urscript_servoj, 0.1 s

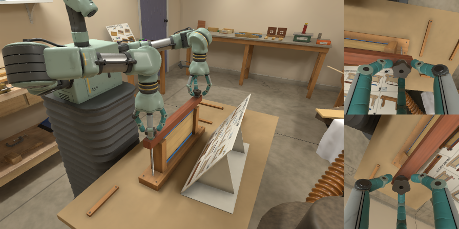R joints 118 31 -109 105 -98 97 -148, 470 -135 240, 0 0 -100, 99 11 0, 47, tips 0 -32 147, 27 16 146, -27 15 147. L joints 103 48 -88 106 -121 122 145, 471 248 240, 0 0 -100, -61 79 0, 46, tips 0 32 147, 27 -15 147, -27 -16 147. Torso joints 385. Base. Camera 837 -619 651, -44 75 -50, 86 50 0
servoj([2.0520, 0.5419, -1.9015, 1.8267, -1.7061, 1.6915, -2.5758]) # right
rq_move(171) # right
set_thumb([0.000, -0.032, 0.147]) # right
set_index([0.027, 0.016, 0.146]) # right
set_middle([-0.027, 0.015, 0.147]) # right
servoj([1.8043, 0.8380, -1.5404, 1.8566, -2.1033, 2.1278, 2.5331]) # left
rq_move(172) # left
set_thumb([0.000, 0.032, 0.147]) # left
set_index([0.027, -0.015, 0.147]) # left
set_middle([-0.027, -0.016, 0.147]) # left
set_torso([0.385])
set_base([0.000, 0.000, 0.0000])

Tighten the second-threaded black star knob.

servoj([2.0528, 0.5417, -1.9011, 1.8268, -1.7055, 1.6933, -2.5721]) # right
rq_move(173) # right
set_thumb([0.000, -0.029, 0.147]) # right
set_index([0.026, 0.015, 0.147]) # right
set_middle([-0.025, 0.014, 0.147]) # right
servoj([1.8030, 0.8404, -1.5403, 1.8592, -2.1017, 2.1261, 2.5306]) # left
rq_move(175) # left
set_thumb([0.000, 0.029, 0.147]) # left
set_index([0.025, -0.014, 0.147]) # left
set_middle([-0.024, -0.014, 0.147]) # left
set_base([0.000, 0.000, 0.0001])
